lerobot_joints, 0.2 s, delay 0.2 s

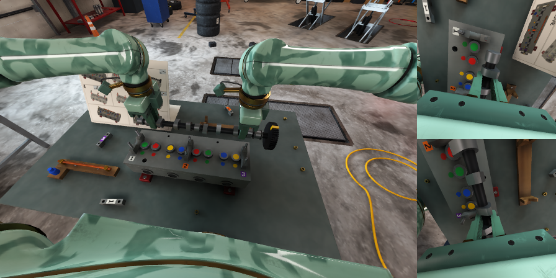R joints 104 22 -96 105 128 -103 24, 426 -53 188, 0 0 -100, 100 0 0, 19. L joints 108 53 -102 117 127 -103 5, 426 236 189, 0 1 -100, 100 0 0, 19. Torso joints 352. Base. Camera 135 11 530, 59 9 -80, 15 -99 0
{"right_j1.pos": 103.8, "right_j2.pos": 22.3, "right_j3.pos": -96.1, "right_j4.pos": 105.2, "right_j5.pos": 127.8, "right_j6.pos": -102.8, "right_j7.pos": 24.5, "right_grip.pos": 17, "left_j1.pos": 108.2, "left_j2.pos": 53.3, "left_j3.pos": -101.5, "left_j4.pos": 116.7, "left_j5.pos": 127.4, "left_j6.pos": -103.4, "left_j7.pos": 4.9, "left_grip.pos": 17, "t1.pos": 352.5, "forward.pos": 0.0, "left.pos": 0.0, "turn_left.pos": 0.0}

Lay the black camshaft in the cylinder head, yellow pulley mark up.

{"right_j1.pos": 102.8, "right_j2.pos": 18.6, "right_j3.pos": -98.0, "right_j4.pos": 111.4, "right_j5.pos": 124.0, "right_j6.pos": -98.9, "right_j7.pos": 32.6, "right_grip.pos": 0, "left_j1.pos": 105.8, "left_j2.pos": 61.9, "left_j3.pos": -102.6, "left_j4.pos": 126.4, "left_j5.pos": 122.7, "left_j6.pos": -101.9, "left_j7.pos": 5.7, "left_grip.pos": 0, "t1.pos": 352.8, "forward.pos": -0.1, "left.pos": 0.0, "turn_left.pos": 0.0}
